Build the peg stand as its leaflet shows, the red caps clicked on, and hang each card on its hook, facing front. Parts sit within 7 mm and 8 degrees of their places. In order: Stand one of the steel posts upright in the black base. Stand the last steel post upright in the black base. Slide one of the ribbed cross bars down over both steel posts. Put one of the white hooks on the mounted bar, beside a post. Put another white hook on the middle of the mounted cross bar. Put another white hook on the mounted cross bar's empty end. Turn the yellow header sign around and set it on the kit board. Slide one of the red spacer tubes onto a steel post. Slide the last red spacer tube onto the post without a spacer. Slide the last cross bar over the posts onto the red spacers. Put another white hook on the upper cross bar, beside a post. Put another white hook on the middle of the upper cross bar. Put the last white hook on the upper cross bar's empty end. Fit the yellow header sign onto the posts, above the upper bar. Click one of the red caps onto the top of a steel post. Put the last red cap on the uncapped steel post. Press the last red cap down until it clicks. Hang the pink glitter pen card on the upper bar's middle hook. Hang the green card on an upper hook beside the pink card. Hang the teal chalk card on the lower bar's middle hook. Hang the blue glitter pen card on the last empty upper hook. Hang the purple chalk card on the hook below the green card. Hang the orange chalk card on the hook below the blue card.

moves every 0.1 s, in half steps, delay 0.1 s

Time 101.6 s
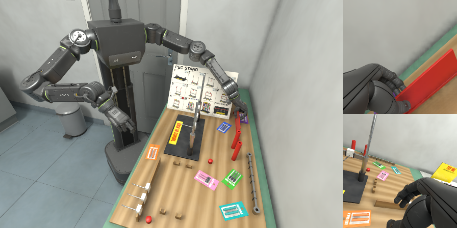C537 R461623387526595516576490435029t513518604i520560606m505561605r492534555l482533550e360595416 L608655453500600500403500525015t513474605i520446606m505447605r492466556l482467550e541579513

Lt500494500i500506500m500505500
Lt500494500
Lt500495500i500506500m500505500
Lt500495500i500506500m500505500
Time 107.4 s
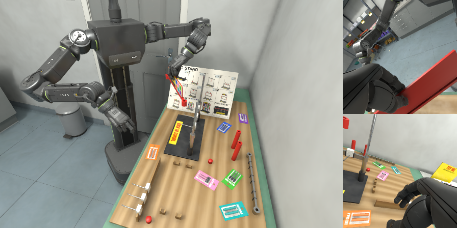C537 R461623387526595516576490435029t513518604i520560606m505561605r492534555l482533550e360595416 L506596448501600501596499527000t512466604i520456606m506455605r491464547l482465543e546551524

L453606518501546510500
L457618517501544510500
L463628517501542508500e489570457
L469632514498538506500e485568455
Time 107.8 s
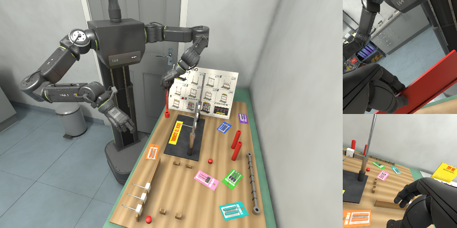C537 R461623386526595516576490435029t513518604i520560606m505561605r492534555l482533550e360595416 L499612450496600502600504504000t512466604i520456606m506455605r491464547l482465543e545558519

L477634512498534506500e483566461
L483632509498530506500e479572463
L489624509498526504500e477570468
L492608507498520504500e478560474
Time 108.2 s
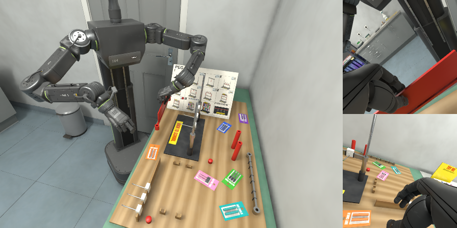C537 R461623386526595516576490435029t513518604i520560606m505561605r492534555l482533550e360595416 L495638452492600503598508482000t512466604i520456606m506455605r491464547l482465543e542573511

L496588506498514502500
L498566504498508500500
L498542504
L498520502
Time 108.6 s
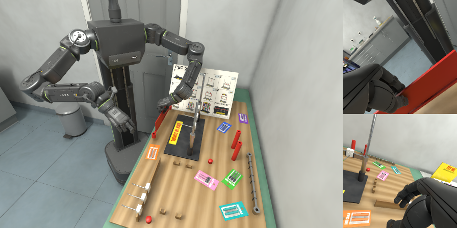C537 R461623386526595516576490435029t513518604i520560606m505561605r492534555l482533550e360595416 L494651452491600503596509475000t512466604i520456606m506455605r491464547l482465543e539581508

L500506502
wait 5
L500498502
hold
hold
